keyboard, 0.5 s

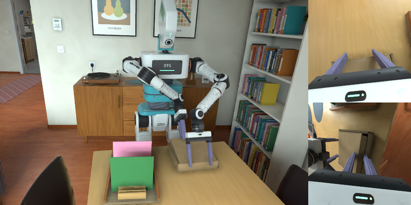R 200 650 1153, 12 77 -63, -14 64 75, 33. L 265 679 940, 9 88 -46, -98 0 -18, 100. Base. Camera 730, 1 35 94, 100 -3 0

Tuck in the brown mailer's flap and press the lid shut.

R> a1 f29 w5 x1
